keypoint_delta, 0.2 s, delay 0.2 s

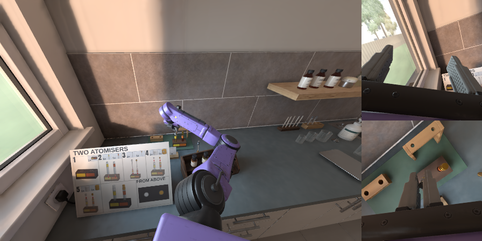R -34 489 657, 16 89 43, 93 0 -36, 12. L -321 55 -150, -29 -23 93, 78 50 37, 94. Base. Head -75 33. Camera 648, 0 54 84, 100 0 0

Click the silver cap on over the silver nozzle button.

R501514502503501499495501502 L500500500 B500500500
